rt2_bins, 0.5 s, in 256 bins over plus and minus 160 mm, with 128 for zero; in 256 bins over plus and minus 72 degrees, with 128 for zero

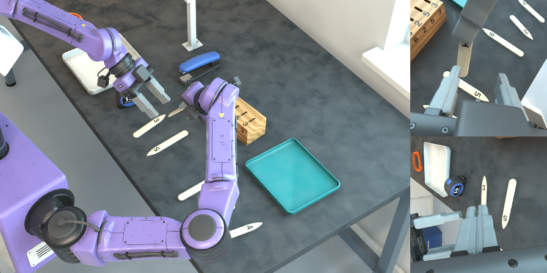R 523 -102 963, 11 70 -70, 23 -71 -67, 3. L 473 -48 956, 24 -66 -71, -94 -34 0, 50. Camera -274 -1046 2189, 46 50 -74, 74 -68 0

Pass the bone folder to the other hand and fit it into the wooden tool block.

0 170 141 128 97 122 115 255 117 170 147 128 128 128 120
